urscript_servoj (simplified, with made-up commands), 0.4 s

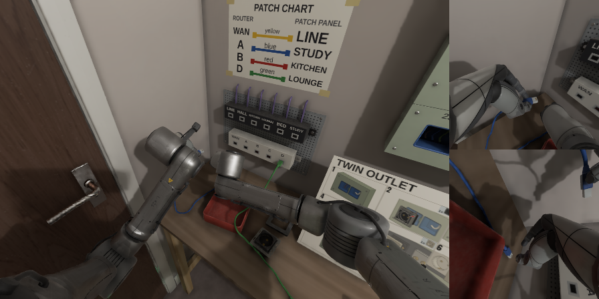R joints 68 1 -77 65 18 -52 17, 724 219 859, 57 -23 -79, 39 92 0, 11, tips 15 31 135, 17 70 135, 6 47 80, -10 43 71. L joints 22 24 -9 124 -1 -98 87, 644 316 990, 51 -33 -80, -56 -83 -2, 2, tips 16 -37 134, 18 -62 135, 7 -49 68, -11 -46 60. Torso joints 717. Base. Head 19 37. Camera 138 30 1430, 76 26 -60, 32 -95 0
right: servoj([1.1806, 0.0204, -1.3502, 1.1274, 0.3214, -0.9019, 0.3006])
right: rq_move(229)
right: set_thumb([0.015, 0.031, 0.135])
right: set_index([0.017, 0.070, 0.135])
right: set_middle([0.006, 0.047, 0.080])
right: set_ring([-0.010, 0.043, 0.071])
left: servoj([0.3874, 0.4160, -0.1625, 2.1706, -0.0141, -1.7123, 1.5110])
left: rq_move(250)
left: set_thumb([0.016, -0.037, 0.134])
left: set_index([0.018, -0.062, 0.135])
left: set_middle([0.007, -0.049, 0.068])
left: set_ring([-0.011, -0.046, 0.060])
set_torso([0.717])
set_base([0.000, 0.000, 0.0000])
set_head([0.3308, 0.6419])

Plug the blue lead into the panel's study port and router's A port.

right: servoj([1.1736, 0.0144, -1.3539, 1.1094, 0.3151, -0.8876, 0.3009])
right: set_thumb([0.015, 0.032, 0.135])
left: rq_move(255)
left: set_thumb([0.018, -0.052, 0.129])
left: set_index([0.019, -0.047, 0.130])
left: set_ring([-0.011, -0.047, 0.060])
